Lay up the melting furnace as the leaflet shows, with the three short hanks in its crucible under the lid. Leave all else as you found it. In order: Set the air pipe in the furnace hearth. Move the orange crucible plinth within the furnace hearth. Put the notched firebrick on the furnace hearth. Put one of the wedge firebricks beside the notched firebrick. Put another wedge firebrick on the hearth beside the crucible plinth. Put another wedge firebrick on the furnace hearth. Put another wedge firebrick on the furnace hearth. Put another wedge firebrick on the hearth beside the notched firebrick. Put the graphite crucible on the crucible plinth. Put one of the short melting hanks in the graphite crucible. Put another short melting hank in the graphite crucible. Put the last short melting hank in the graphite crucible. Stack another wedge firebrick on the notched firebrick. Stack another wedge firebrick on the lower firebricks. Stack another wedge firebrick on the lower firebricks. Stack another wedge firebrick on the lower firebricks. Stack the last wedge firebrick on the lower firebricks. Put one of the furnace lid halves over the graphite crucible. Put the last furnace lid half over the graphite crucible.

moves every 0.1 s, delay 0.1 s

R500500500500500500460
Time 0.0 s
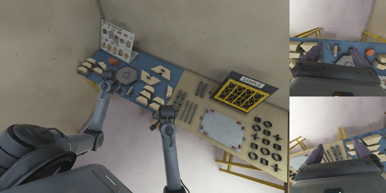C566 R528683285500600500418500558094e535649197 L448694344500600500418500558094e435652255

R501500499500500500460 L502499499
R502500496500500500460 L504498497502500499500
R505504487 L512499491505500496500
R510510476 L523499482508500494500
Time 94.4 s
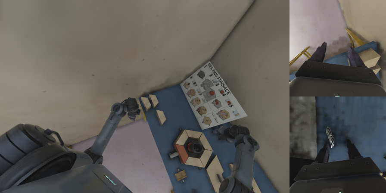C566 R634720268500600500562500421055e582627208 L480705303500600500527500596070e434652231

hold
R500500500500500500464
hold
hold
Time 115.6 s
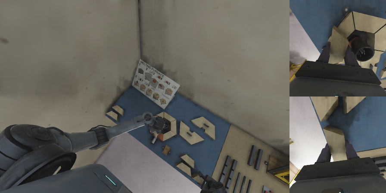C565 R602746195500600500560500580045e523652172 L520726282500600500591500542045e439652260

R501483500
R500473501 L500499500
R497462503500499500500 L500496500
R494455507500498500500 L500492500
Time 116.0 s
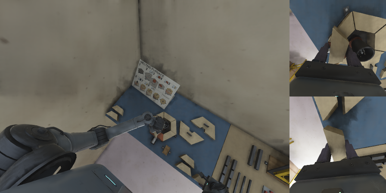C565 R602737195500600500560500580045e519652171 L520726282500600500591500542057e439652260

R486452517499497500500 L500483500500499500500
R478453527499495500500 L498477501500497500500
R469459535500492501500 L492482504500490500500
R463467542500490501500 L486489508500483500500
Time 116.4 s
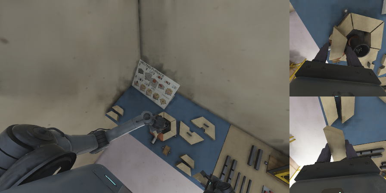C565 R594716204501600500555500583045e512650164 L519718282500600500589500546057e439653252

R461479546500490500500 L479495513500474500500
R461489545501490500500 L474499515500466500500
R460496545501490501500 L471500516500462500500
R460499546500490501500 L470500517500461501500
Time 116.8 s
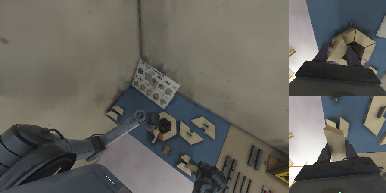C565 R577708223500600500542500591045e518649155 L509716288501600499561500579057e432653246

R462500546500490500500 L470500518500461501500
R462501545500491500500 L471500518501462500500
R460501545501490501500 L470502517501462500500
R460500546501490501500 L470504517500461500500
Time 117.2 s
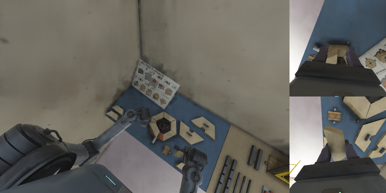C565 R559708243500600500528500596045e528652160 L496716295500600500505500600057e426653240

R461500545500490500500 L470506517500461500500
R464500543500491500500 L471508518500462500500
R468501537500492500500 L470510518500462500500
R475501529500494500500 L470511517500461501500
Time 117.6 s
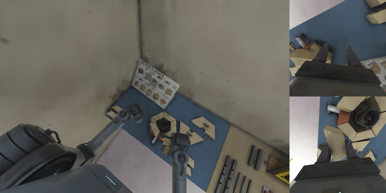C565 R543708262500600500514500599045e534653174 L482719303501600500448501585057e424652236

R485502517500496500500 L470511516500461501500
R493502509 L471511517501462500500
R498501503 L470512517501462500500
L470511517500461500500
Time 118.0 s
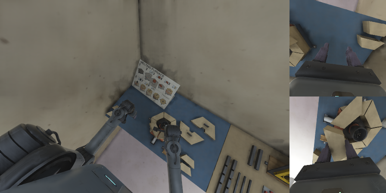C565 R537709269500600499509500600045e534653179 L469724310500600500409500541057e425652233

R500499501501499500500 L471510517500461500500
L471511518500462501500
R500500500500500500500 L470511517500462501500
L470511518501462500500
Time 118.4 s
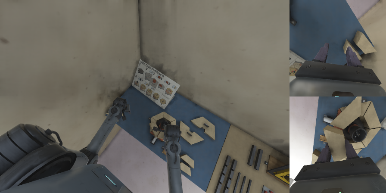C565 R537709269500600500509500600045e533653178 L455729318500600499402500482057e431652235

L471511517500462500500
L472510517500463501500
L475508515500468501500
L480507511500475501500
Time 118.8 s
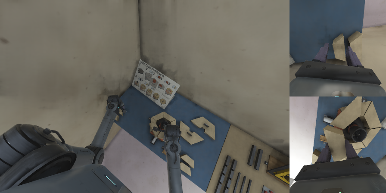C565 R537709269500600500509500600045e533653178 L443734326500600500428500431057e438653241

L488505507501484500500
L494502503501493500500
L498500501500498501500
L499500501500499501500
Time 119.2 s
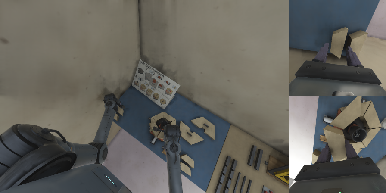C565 R537709269500600500509500600045e533653178 L438736328500600500444500417057e439653243

hold
hold
hold
R500504500 L501508500
R501508499 L501516500500501500500
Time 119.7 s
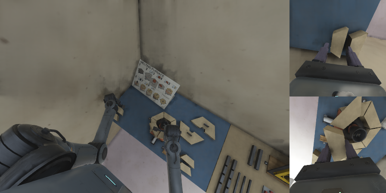C565 R537710269500600500509500600045e533653178 L438736328500600500444500417057e440653243

R501512499 L501519500
R500515500 L500519501
R500518501 L500514501
R500518502 L500509500500500500476
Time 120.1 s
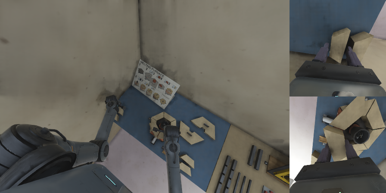C565 R537716269500600500509500600045e533653179 L438745328500600500443500418057e441653247

R500517502 L500505500
R500515502
R501512502
R501509501
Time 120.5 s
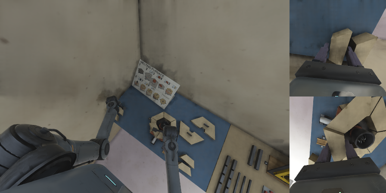C565 R537723270500600500509500600045e532653181 L438746328500600500443500418056e442653247

R500506501
R500504500
hold
hold
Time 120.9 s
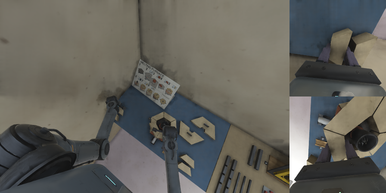C565 R537726270500600500509500600045e532653181 L438746328500600500443500418045e441653247

R499500500500500500500
hold
hold
hold
R500501500500500500512 L501498500
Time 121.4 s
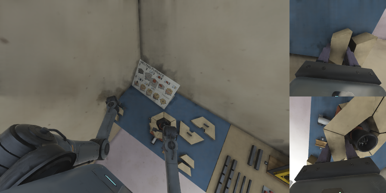C565 R537726270500600500509500600045e532653181 L438746328500600500443500418045e441653247

L502494500
R500500500 L506484499500503500500
L513474496500508500500
R500496500 L526463492500515500500
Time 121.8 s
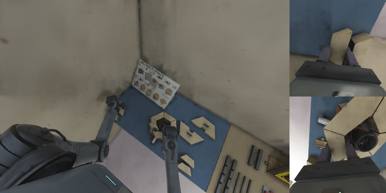C565 R537726270500600500509500600057e532653182 L441740327500600500439500421045e440653243

R501491499 L538456489500521500500
R502482498500501500500 L548453486500526500500
R504477496500502500500 L553453484499529500500
R512482489500505500500 L555457483499530499500
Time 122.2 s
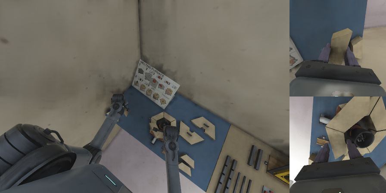C565 R538719269500600500510500599057e532653179 L461719321499600501414500449045e429653239

R522490480500509500497 L556463483499531499500
R533496469500513500500 L557474483499531500500
R541500463499516500500 L556483484500531500500
R545505459499517500500 L556492484500531500500
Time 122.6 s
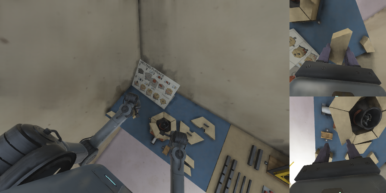C565 R551716257499600500529500596054e531653169 L486707314500600500400500494045e428653245

R545510458500517499500 L556497484500531500500
R545521458500518499500 L555499484500531499500
R544532460500518499500e487498495 L553500485500529499500
R537536465500515500500e492499502 L545501488500524500500
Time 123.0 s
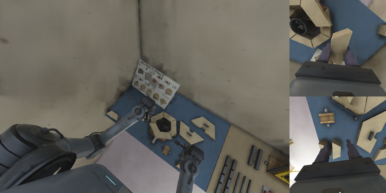C565 R571725238500600500553500585054e524652163 L510707307500600500408500539045e438653252

R531533471500512500500e497501506 L535503490500519500500
R519522483500508499500e500501505 L521504494499512499500
R508511492 L509505497499506500500
R503504498500501500500 L503503500500502500500
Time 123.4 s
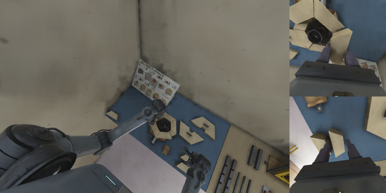C565 R580735230500600500563500577054e523652165 L520709304500600500418500557045e445652254

R501502499
hold
L500500500
hold
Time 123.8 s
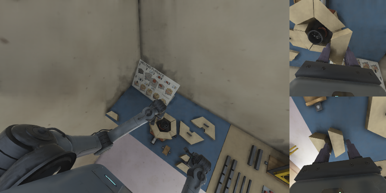C565 R581736229500600500564500577054e523652166 L521709304500600500418500557045e445652254

hold
hold
R500508499 L500503499
R500516499 L500508499
R499519500 L500513499
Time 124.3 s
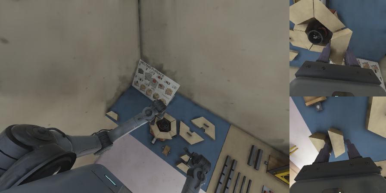C565 R581738229500600500564500577054e524652167 L521710304500600500418500557045e445652254

R500518501 L500516500
R500514500 L501518500
R500509500500500500479 L501518500
R500504500 L501517499
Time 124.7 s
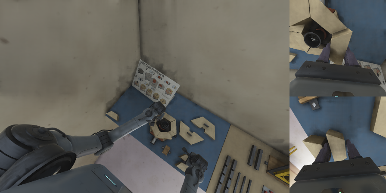C565 R580745229500600500564500577054e525652169 L521718303500600500418500557045e446652254

R500502500 L502515499
L502512499
L501508499
L500506499
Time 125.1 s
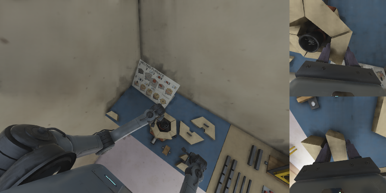C565 R581746229500600500564500577045e525652169 L522725303500600500418500557045e447651255

L500504500
hold
L500500500
hold
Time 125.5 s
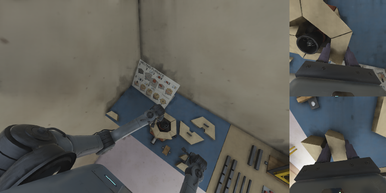C565 R581746229500600500564500577045e525653169 L522726303500600500418500557045e447651255

hold
R500497501 L500501500500500500512
R500494502500499500500
R497485506500494499500 L500500500
R494475511500488499500 L500499500
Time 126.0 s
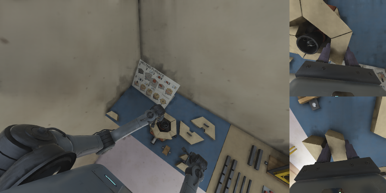C565 R580743230500600500561500579045e525652168 L522726303500600500418500557045e447651255

R489464519500480500500 L500496500
R486456528500473501500 L500491500500500500507
R483453533500467500500 L498483501500499500500
R481453536500464500500 L494477502500497500500
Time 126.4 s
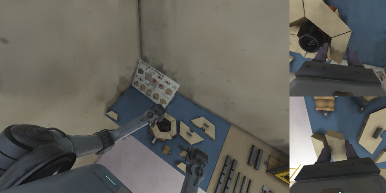C565 R574725241500600500525500597045e527652165 L521722303500600500418500557058e446651254

R481457536500463500500 L483481504500491500500
R480462537500463501500 L470490508500483500500
R479473537499463501500 L455497511500476500500
R480483537500464500500 L445499514500470500500
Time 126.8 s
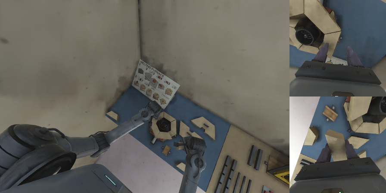C565 R565709257500600500469500595045e530653174 L509716306500600500406500535058e438653250

R481491535500464500500 L441500516499467500500
R482497533500466500500 L440501516499467500500
R485502529500471500500 L439504516500467501500
R488505522500478500500 L439507515500467501500
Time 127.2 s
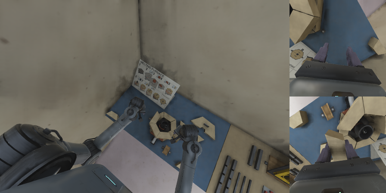C565 R557708272500600499427501568045e533652186 L482717313500600500401500485058e429653241

R493505513501487500500 L440511515500467501500
R497503506501494500500 L440515516500467501500
R499502502500498500500 L440517516501467500500
R500500502500499500500 L442517516501468500500
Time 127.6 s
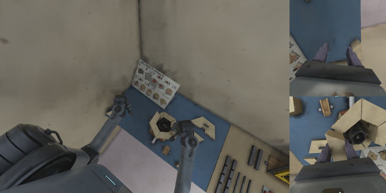C565 R555709275500600500418500558045e535652189 L454722320501600500421501438058e432652235

L450515513500472501500
L460512511500477501500
L475508508500486501500
L488504504500494500500
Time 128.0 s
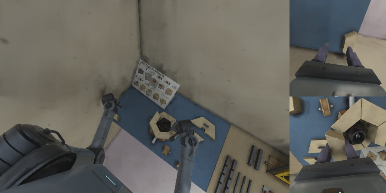C565 R555709276500600500418500557045e535652189 L436728324500600500447500415058e437652238

L496501502500498500500
hold
hold
L500500500
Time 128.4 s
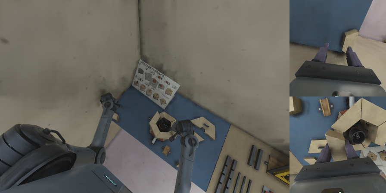C565 R555709276500600500418500557045e535652189 L435728325500600500448500414058e438653238

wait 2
R501504499
R501509499
R500513499
R500515500
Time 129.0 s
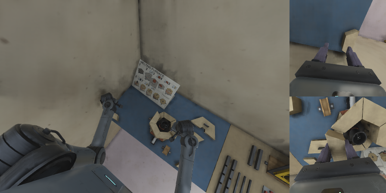C565 R555712275500600500418500557045e536652189 L435728325500600500448500414058e438653238

R500518501
R499519501
R498517501
R498515501
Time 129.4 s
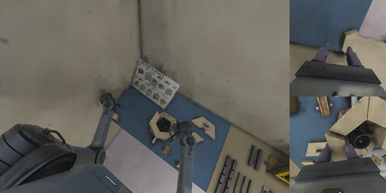C565 R554721275500600500418500557045e539652189 L435728325500600500448500414058e438653238

R498511502
R499508501e507499503
R500506501
R501504500
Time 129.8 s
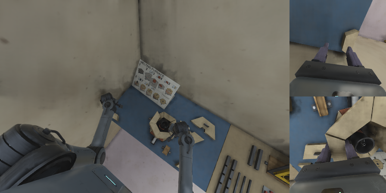C565 R554726276500600500418500557045e542651190 L435728325500600500448500414058e438653238

hold
hold
hold
R500499500
hold
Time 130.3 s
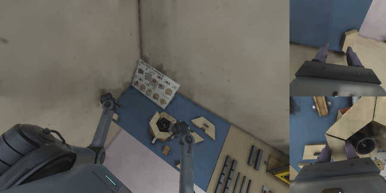C565 R554726276500600500418500557045e542651190 L435728325500600500448500414058e438653238

hold
R500500500
R500501500500500500512 L500500500501499501500
R499501500 L502500497
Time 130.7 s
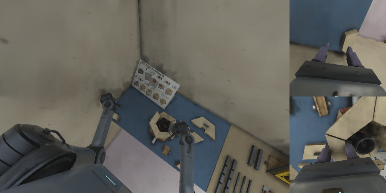C565 R554726276500600500418500557045e542651190 L435728325500600500449500414058e437652238

L506500492502500503500
L512500484505500508500
R500500500 L515501476506500511500
R500496499 L514502472506500510500
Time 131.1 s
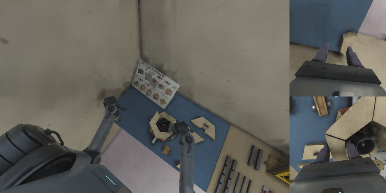C565 R554726276500600500418500557057e542651190 L440728318489599506449500414058e428652232

R500493500 L510502477505500508500
L504502488e474496501
Le476496503
Le480497503
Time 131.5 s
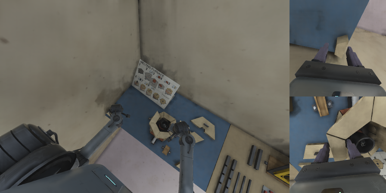C565 R554724276500600500418500557057e541651190 L442729312482598511449500414058e415650231

L501500500e484497503
L501500499e485497502
R500498500 L499500500e489497500
R500489499 L489505502498500496500e510500487
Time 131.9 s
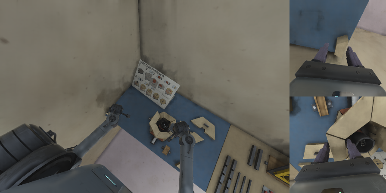C565 R554724276500600500418500557057e541651190 L442729312482598511449500414058e409649233

R501480497500502500500 L478511503496500492500
R504481488500509500500 L470515504494500490500
R507488477500516500500 L470514506493500489500
R511494465500525500500 L480510504495500492500
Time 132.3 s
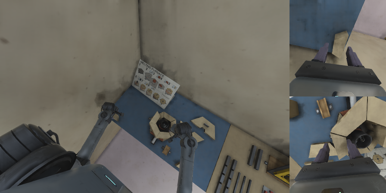C565 R555717271500600500426500568057e536653184 L431734314496600502449500414058e428651227

R515499455500532500500 L490505502498500496500
R516503447499536500500 L494502500
R517505446499538500500 L497501501500500500500
R517512447500538500500
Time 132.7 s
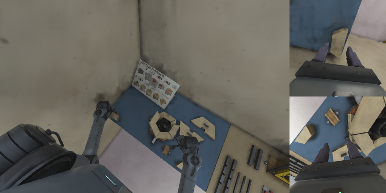C565 R563717249500600500471500596057e529652166 L428736314500600500449500414058e432651229

R517521447500538500500
R517528446499538500500
R517531448500537499500
R515529455500532499500
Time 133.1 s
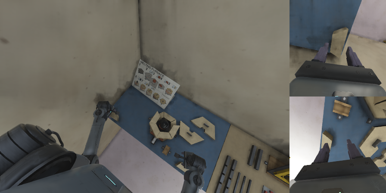C565 R570728225500600500529500596057e518649155 L428736314500600500449500414058e432651229

R511524464500525500500e486496497
R507515479500516500500e493498499
R504507489499508499500e497500500
R502503497e499500500
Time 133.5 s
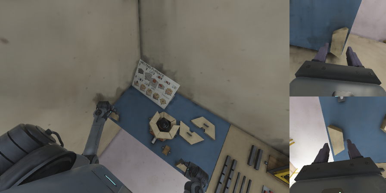C565 R574736214500600500554500584057e514648155 L428736314500600500449500414058e432651229

R500501500500500500500e500500499
hold
R500500500500500500500
hold
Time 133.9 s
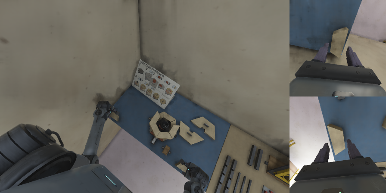C565 R574736214500600500554500584057e514648155 L428736314500600500449500414058e432651229

R500500500
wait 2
L500508500500501500500e495500503
L501516501
L500519500
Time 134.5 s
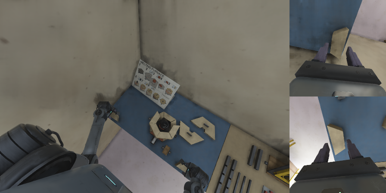C565 R574736214500600500554500584057e514648155 L428740314500600500448500414058e430651230

L501518500
L500514500
L500509501
hold
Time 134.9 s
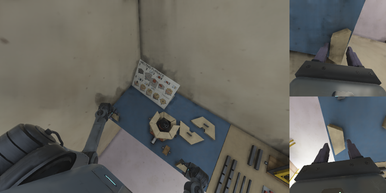C565 R574736214500600500554500584057e514648155 L428746315500600500448500414058e430652233

hold
L500500499500500500475
hold
L500501500
